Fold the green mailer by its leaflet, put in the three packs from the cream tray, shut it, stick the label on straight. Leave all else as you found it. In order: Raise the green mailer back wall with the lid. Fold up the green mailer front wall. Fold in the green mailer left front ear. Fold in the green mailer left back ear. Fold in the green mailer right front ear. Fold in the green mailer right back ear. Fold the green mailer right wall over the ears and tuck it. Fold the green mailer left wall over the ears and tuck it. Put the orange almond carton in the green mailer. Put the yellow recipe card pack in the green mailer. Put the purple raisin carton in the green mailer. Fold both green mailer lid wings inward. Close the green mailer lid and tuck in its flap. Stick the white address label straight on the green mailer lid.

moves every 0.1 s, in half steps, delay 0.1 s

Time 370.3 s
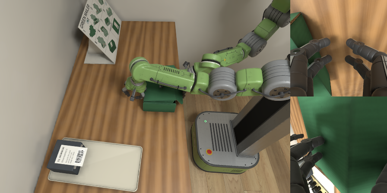C556 R529699396434575505575566496124t518468641i518608624m482607625r482458646e634663435 L486701388483596522404479520027t519521646i518478647m482478647r482521646e572641357

R494488500498500494500m500495504 Li500501500
R490476503499498490500m500491508 Lm500487501
R484466503499498484500
R478462503497498484500i500496504m500499501 Lm500488501
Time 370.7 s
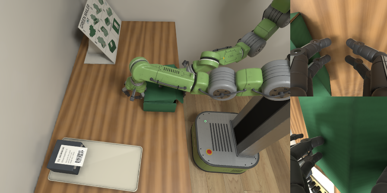C556 R528696396439579503579562497124t518468641i518609623m482604627r482458646e630661434 L486701388483596522404479520026t519521646i518479646m482476647r482521646e572641357

R474462504497498486500t500501499m500496504 Lm500490501
R470464504499500490500i500496504 Lm500491501
R470464502500502494500i500494506 Lm500493501
R468468502i500492507 Lm500494500
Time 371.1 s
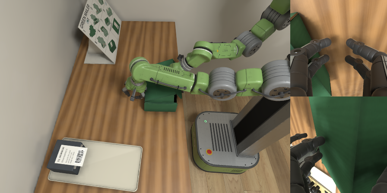C556 R523689397447584502584554497120t518469640i518606626m482605627r482458646e622657430 L486701388484596522404479520026t519521646i518479646m482474648r482521646e572641357

R466472502500500504500m500496504 L506506500m500496500
R466476502501500508500i500497503m500496504 L504506500500498500500m500497500
R466480502501500514500i500498501 L502506498500496500500m500497501
R470486502501500514500 Lm500498501
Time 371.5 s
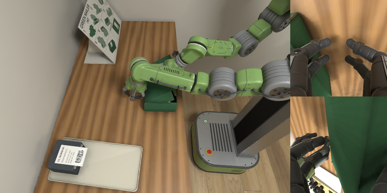C556 R516684397444583502583556497116t518470640i518602630m482603629r482458646e617656428 L486701388484596522404480519026t519521646i518479646m482474647r482521646e572641357

R480492501501500512500i500502498m500501499 L502504498500498502500m500499500
R490496501i500506495m500504496 Lm500501500
R496498500500500504500i500504497 Lm500501500
Rm500501499 Lm500501500
